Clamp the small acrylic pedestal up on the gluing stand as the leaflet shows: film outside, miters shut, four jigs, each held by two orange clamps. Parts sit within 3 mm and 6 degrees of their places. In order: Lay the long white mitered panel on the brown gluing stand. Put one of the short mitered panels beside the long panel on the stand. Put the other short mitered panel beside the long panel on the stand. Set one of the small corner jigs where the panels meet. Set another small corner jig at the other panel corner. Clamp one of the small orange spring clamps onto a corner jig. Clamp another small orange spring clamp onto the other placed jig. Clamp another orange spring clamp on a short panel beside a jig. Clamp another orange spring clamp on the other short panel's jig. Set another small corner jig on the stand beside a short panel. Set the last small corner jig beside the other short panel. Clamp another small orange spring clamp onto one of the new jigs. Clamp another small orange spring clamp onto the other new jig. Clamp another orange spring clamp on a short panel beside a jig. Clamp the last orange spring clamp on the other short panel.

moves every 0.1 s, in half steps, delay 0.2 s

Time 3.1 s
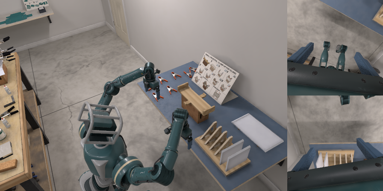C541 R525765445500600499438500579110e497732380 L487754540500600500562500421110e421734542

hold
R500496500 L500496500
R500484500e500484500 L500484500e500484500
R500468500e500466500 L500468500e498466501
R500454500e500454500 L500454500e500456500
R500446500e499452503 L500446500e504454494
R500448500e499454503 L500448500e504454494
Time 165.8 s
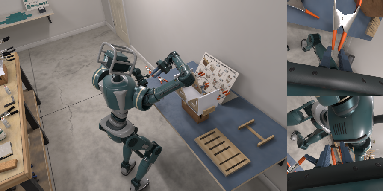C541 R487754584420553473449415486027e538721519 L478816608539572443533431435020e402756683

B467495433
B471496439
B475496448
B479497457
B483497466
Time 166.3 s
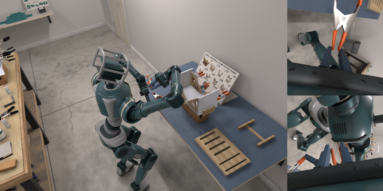C541 R481754553415553493447415499027e515721479 L477816578524572436516431429020e421756671

B488498477
B494499487
hold
hold
hold
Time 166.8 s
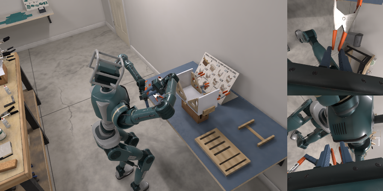C541 R476754542415553501447415504027e506721468 L475816568518572434509431428020e427756666

hold
hold
R511514495502510504500 L512492503492494497500
R523532488504524509500 L528482505480486494500
R542556477506542515500e487554425 L552468508463474490500
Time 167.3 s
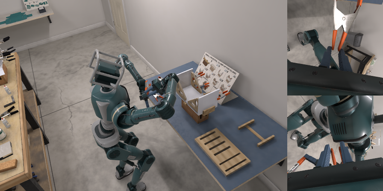C541 R478756542414551506449414506027e506722467 L477814568521569431510428431020e426757666

R560576472507558521500e474574405 L569458514452466484500
R573590466510568524500e461596395 L581456521443460479500
R576594465512568523500e449606398 L581462526442458477500
R572584469512560519500e451602421 L568478527451462478500
R562570477510550513500e456586445 L552494523463468481500
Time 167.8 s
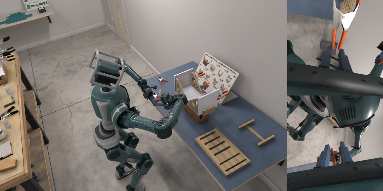C541 R492774535421534551471406518026e498744443 L493805572550533420513406469019e415774670

R557564482511546510500e460566458 L543500523471472482500
R568572481516552511500e457552466 L537502519473476483500
R586582478521562513500 L529506516478480485500
R594580485523564512500 L517504510487488490500
R593572499521564508500 L506502504
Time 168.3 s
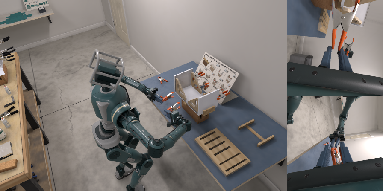C541 R511793530451515586492401513026e487761432 L505804578571503430502400498019e404802661

R576552510518552505500e515508509 Le497506493
R555532516512536503500
R536518513507522501500
L500500500
R503498503502502499500
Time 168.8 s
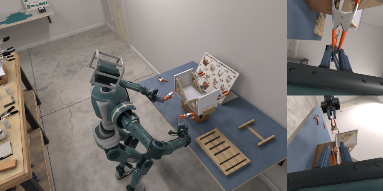C541 R527805532487500599500400500027e490763434 L505805579573500431500400500019e403806658

hold
hold
hold
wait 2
R498498501
hold
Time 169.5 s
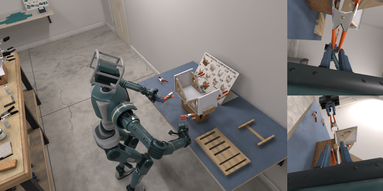C541 R528805533488499599500400499027e490763434 L505805579573500431500400500019e403806659

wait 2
R500500500500500500505
hold
R500500500500500500490
R500500500500500500490
R500500500500500500490
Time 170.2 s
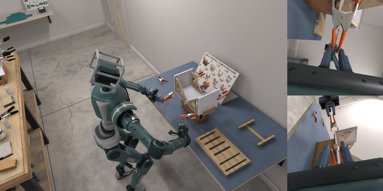C541 R528805533488499599500400499029e490763434 L505805579573500431500400500019e403806659

R500500500500500500490
R500500500500500500490
R500500500500500500490
R500500500500500500490
R500500500500500500490
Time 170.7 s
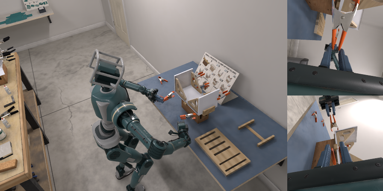C541 R528805533488499599500400500024e490763434 L505805579573500431500400500019e403806659

R500500500500500500490
R500500500500500500490
R500500500500500500490
hold
hold
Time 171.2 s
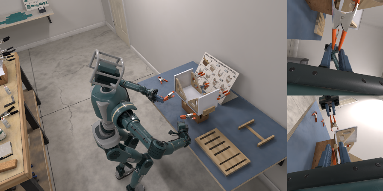C541 R528805533488500599501400500020e490763434 L505805579573500431500400500019e403806659

R496500506499494498500 L503500492500506500500
R493500509501486497500 L505500482501512497500
R490498517501474497500 L511500471503522497500
R485500522501466497500 L514498466505528496500
R483500527501460497500 L518498471503526497500
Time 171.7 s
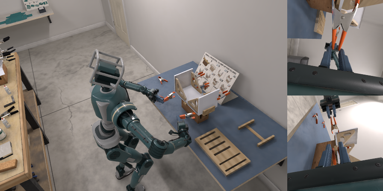C541 R527805534482499598500400499020e494763437 L506805577568500427499400499019e405810655

R485500526501460497500 L521498484501520497500
R492498523502468499500 L523498497
R502498521502478499500 L523498508
R512500517500488500500 L522500510502500499500
R520500515 L520500511
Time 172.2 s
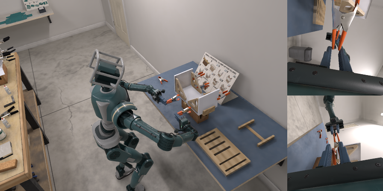C541 R524805540452499587498400498020e506763449 L511804572554500416496400498019e414813649

R523500512 L517500508
R522500510 L511500506
R517500508
R511500506
hold
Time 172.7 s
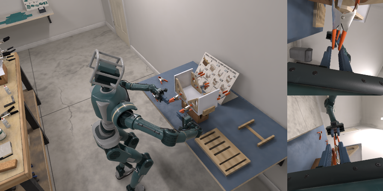C541 R529805543448499586498400498020e510764455 L516804574555500416496400497019e416813648

hold
hold
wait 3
R502500499
hold
hold
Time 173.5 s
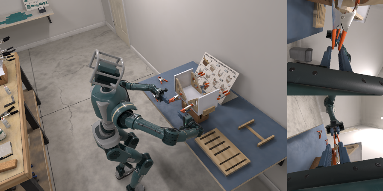C541 R530805544449499586498400498020e510764455 L516804574555500416496400497019e416813648

hold
R500500500500498500530 L500500500500500500530
hold
hold
hold
hold
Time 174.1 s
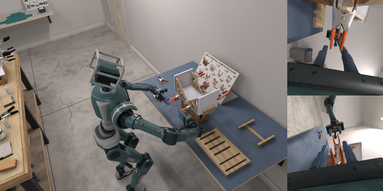C541 R530805544448499585498400498049e510764456 L516804574555500416496400497048e416813648

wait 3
R505500491500502500500 L495500509
R509500481499502498500 L489500520
R511496471498500496500 L482498538503496503500
R509488470496496495530 L479496557507492506530
R489472485489488490500 L486490583514482512500e458444564
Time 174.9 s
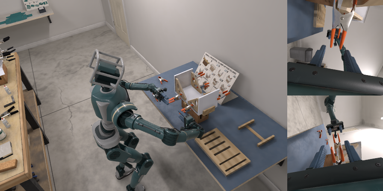C541 R532805540448501586497400499050e510764454 L513804580556502417498400495050e413812650

R466458506482478484500 L495486600521474517500e461414576
R441444530477468477500 L502480610526466519500e466390578
R425438543474462474500 L507480608526464519500e472384567
R415442550476460469500 L508482588522470515500
R411450552479460466500 L505488561516480511500
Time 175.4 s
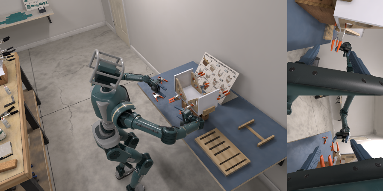C541 R521794543433523571479403513080e509754453 L512800603572524435514403480079e403790668

R410462554480462465500 L502496530508490508500
R409466557483462466500
R411468556483462466500
R419470550486464467500e513430575 L500500500
R438478538490472476500e505438563
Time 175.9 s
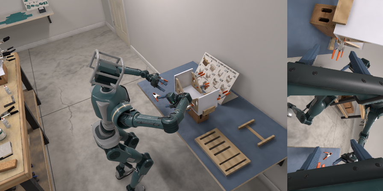C541 R497784556427557538445418515080e513740465 L513799611576533444522406475079e401781671

R458486525494482485500e498452546
R481494512497492493500
R495498504
R500498500
hold
